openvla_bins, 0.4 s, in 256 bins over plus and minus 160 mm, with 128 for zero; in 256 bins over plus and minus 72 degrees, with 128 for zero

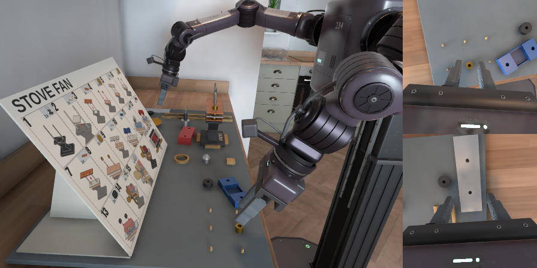R -169 -144 1092, -32 86 39, 0 -42 91, 63. L 79 141 475, -48 74 47, 27 -38 88, 30. Base. Camera 381, 5 -91 -40

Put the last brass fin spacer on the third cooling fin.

128 128 128 128 128 128 147 126 148 137 128 128 128 69 128 128 128
